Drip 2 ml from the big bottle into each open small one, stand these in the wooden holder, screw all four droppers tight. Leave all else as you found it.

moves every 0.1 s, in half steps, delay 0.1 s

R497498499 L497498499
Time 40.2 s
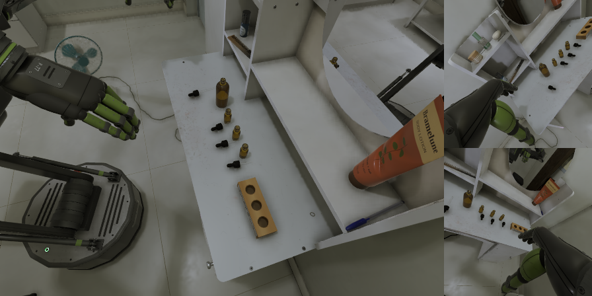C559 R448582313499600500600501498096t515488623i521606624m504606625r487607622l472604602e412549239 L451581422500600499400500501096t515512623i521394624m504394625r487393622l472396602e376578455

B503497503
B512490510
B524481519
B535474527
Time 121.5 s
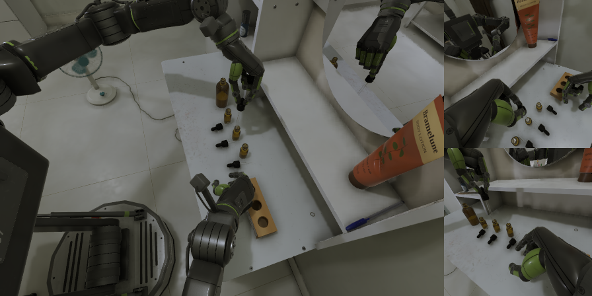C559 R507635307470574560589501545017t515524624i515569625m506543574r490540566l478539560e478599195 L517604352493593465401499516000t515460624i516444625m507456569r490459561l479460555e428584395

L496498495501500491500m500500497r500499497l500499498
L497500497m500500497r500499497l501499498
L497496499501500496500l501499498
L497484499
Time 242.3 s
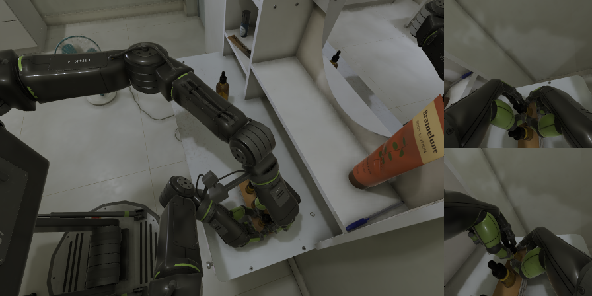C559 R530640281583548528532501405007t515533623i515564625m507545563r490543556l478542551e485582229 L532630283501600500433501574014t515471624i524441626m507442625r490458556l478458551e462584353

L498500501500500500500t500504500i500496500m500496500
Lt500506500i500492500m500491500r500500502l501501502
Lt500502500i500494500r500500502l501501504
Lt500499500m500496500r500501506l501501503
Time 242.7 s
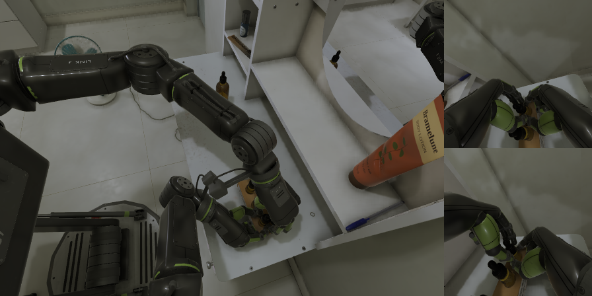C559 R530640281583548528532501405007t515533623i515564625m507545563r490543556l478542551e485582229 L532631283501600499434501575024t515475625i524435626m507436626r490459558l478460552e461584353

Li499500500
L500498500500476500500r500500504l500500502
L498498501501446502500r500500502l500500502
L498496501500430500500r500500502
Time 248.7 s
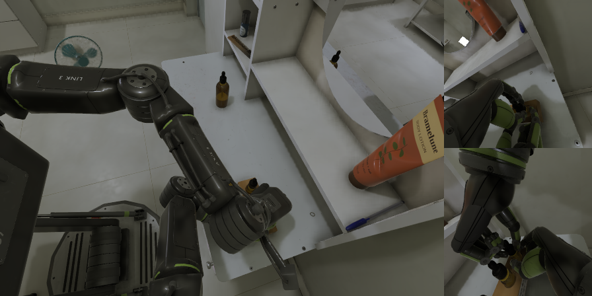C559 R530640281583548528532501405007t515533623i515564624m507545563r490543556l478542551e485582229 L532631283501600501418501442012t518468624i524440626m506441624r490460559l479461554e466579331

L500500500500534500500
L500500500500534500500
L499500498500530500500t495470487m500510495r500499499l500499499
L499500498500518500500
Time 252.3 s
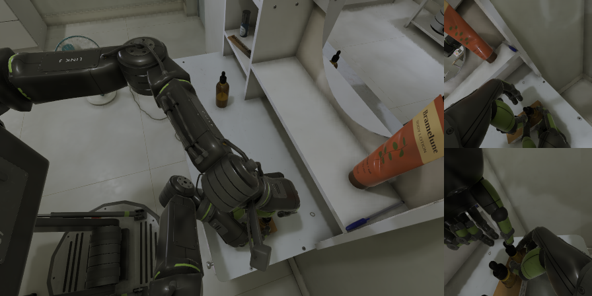C559 R529639281583549528532501405013t516529623i516568625m507545563r490543556l478542551e485581229 L531619285500600500405500470029t515475624i524431625m506431625r490459564l478461558e465572341

R459494486t500496501i499500500m500499507r500497504l500499503 L489496523500442500500r500500501
R450494490t499497501m500499507r500498506l501498506e499494504 L489498523500440500500i500501500r500501501
R459496516i500502501m499500503l500500504e496488533 L489498525500442500500
R474496543i500501500m499500502l500500502 L489498523502444499500
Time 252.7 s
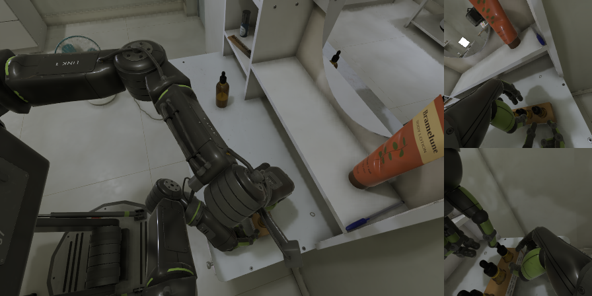C559 R522638279583549528532501405016t516525624i515567625m507543569r490540560l478540554e485580228 L530619289500600499423500436029t515475624i524431625m506431625r490459565l478461559e465572336

R488498551m500500502r500500502l500500502 L492498520502454499500
R495496542m500500502r500500502 L494498515500468500500
R496496525m500500502r500500502 L496498508501482502500
Rm500500502r500500502l501500501
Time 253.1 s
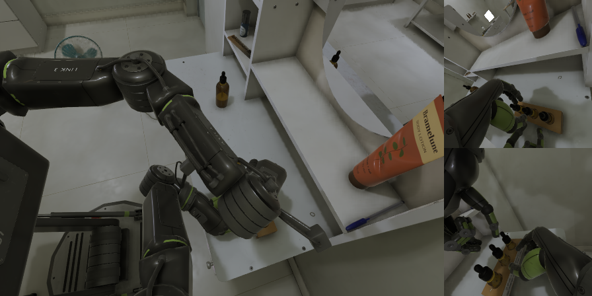C559 R519638288583549528532501405016t515525624i515568625m506543572r490540564l478540558e484580238 L528619294501600500450500414029t515475624i524432625m506431625r490460566l478461560e466573330

Rm500500502r500500502
Rl500500501
Rl500499501
hold
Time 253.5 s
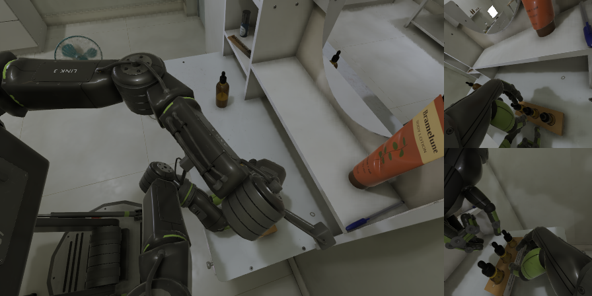C559 R518638289583549528532501405016t515525624i515569625m506543574r490540566l478540559e483580238 L528619294500600500452500412029t515475624i524432625m506431625r490460566l478461560e466573329

hold
hold
hold
hold
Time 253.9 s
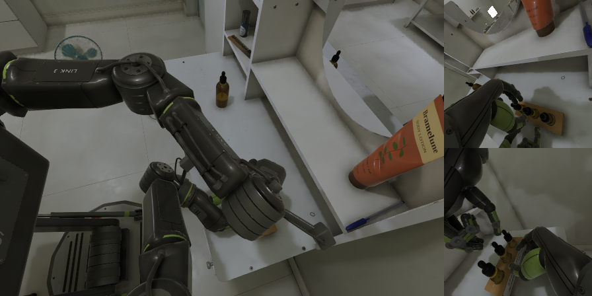C559 R518638289583549528532501405016t515525624i515569625m506543574r490540566l478539559e483580238 L528619294500600500452500412029t515475624i524432625m506431625r490460566l478461560e466573329

hold
hold
hold
R505500503 L498502501
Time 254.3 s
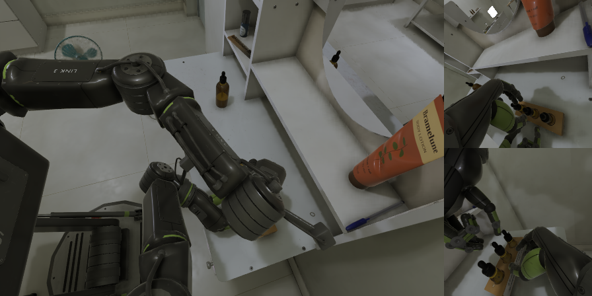C559 R518638289583549528532501405016t515525624i515569625m506543574r490540566l478539559e483580238 L528619294500600500452500412029t515475624i524432625m506431625r490460566l478461560e466573329

R514500504 L498508501
R521500506497500499500 L496514501
R526500508 L496518499499500498500
R526502508500498500500 L497522499
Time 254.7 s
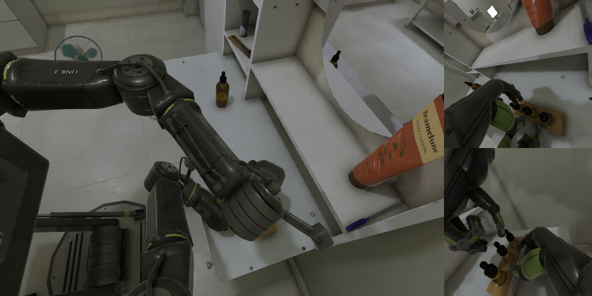C559 R522638290583549528532500405016t515525624i515569625m506543574r490540566l478539559e483580239 L528621294500600500452500412029t515475624i524432625m506431625r490460566l478461560e466575330

R522502507500498500500 L498522501
R514502504 L497522499
R508502504t500505500i500496500 L497524499
L497520499
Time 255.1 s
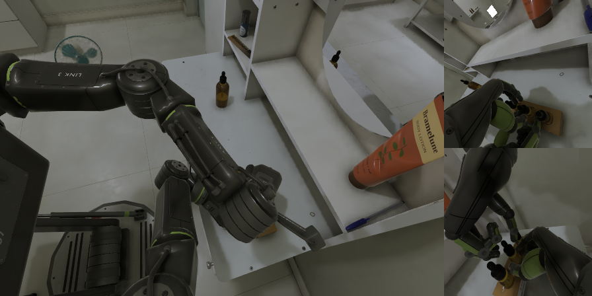C559 R527639292583549528532500405016t515525624i515568625m506543574r490540566l478539559e483581240 L528627294501600500452500412029t515475624i524432625m506431625r490460566l478461560e466578330

Rt500505500i500496500 L498512501
R497500499t500502500i500496500
R497502499t500508498i501492498 L497500499e501492497
R497504499t502527490i504475490m500500498r500500497l500501498e500506500 Le499494498
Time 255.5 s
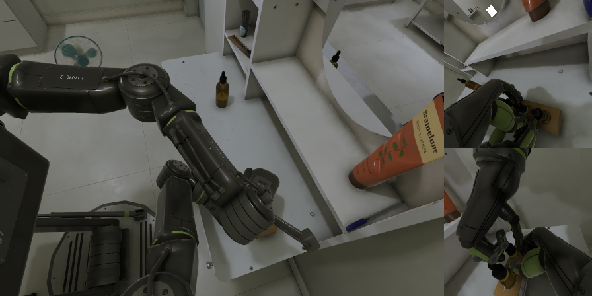C559 R527639292583548528532500405011t516528625i515565625m506543574r490540566l478539559e483581240 L528629294501600500452500412029t515475624i524432625m506431625r490460566l478461560e466578330

R498504501t505542478i508461478m500500497l501500497
Rt505545475i509459475m500500497r500500497l501501497
R498504501t505545475i509458474m500500497r500500497l501501498
Rt505544475i509457474m500500497r500500497l500500498
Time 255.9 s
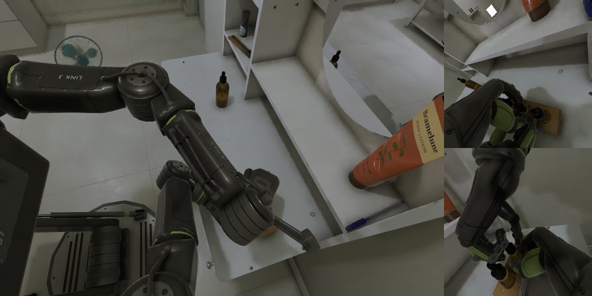C559 R527640292583548528532500405007t516532624i516564625m507543571r490540563l479540556e483581240 L528629293501600500452500412029t515475624i524432625m506431625r490460566l478461560e466578330

Rm500500497r500500497l500500498
Rt504543476m500500497r500500497l500500498
hold
Rt504542476i509456473m500500497r500501498l500501498
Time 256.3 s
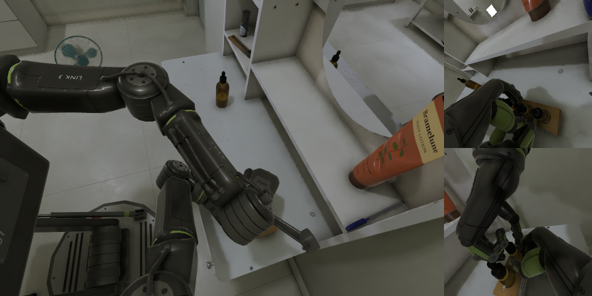C559 R527640292583548528532500405006t516533624i516564625m507543567r490540559l479540554e483582240 L528629293501600500452500412029t515475624i524432625m506431625r490460566l478461560e466578330

hold
hold
Rm500501498r499501498l500501499
hold
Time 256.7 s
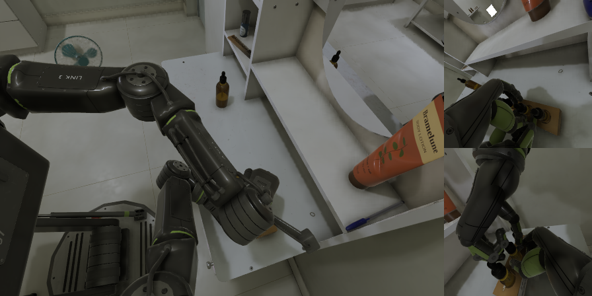C559 R527640292583548528532500405006t516533623i516565625m507543564r490541557l478541552e483582240 L528629293501600500452500412029t515475624i524432625m506431625r490460566l478461560e466578330

Lt500496500i500504500m500504500
Rm500501500r500502499
Li500504500m500505500
Lt500497500i500504500m500505500
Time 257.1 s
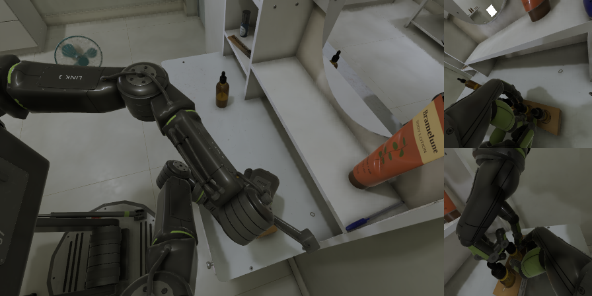C559 R527640292583548528532500405007t516533623i516565625m507545563r490543556l478542551e483582240 L528629293501600500452500412022t515472624i524435625m506434625r490460566l478461560e466578330

Lt500497500i500504500m500505500
Lt500497500i500505500m500505500
Lt500502500i500499500m500505500
Lt500499500i499501500m500501500
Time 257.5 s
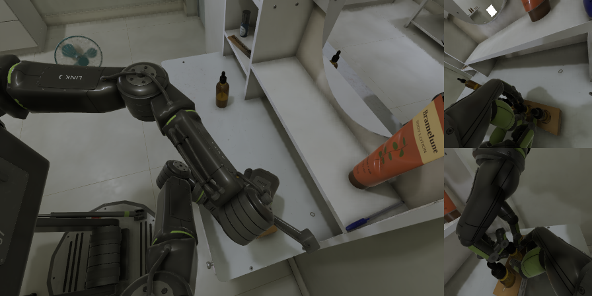C559 R527640292583548528532500405007t516533623i516565625m507545563r490543556l478542551e483582240 L528629293501600500452500412016t515471624i524438626m506440625r490460566l478461560e466578330

Lt500494499i499503499m500501499l501500499
Lt501490498i499505499m500502499r500500497l501500497
L500498500500508500500t501492498m500502499
L503498501501550502500m500503499r500500497l501500497
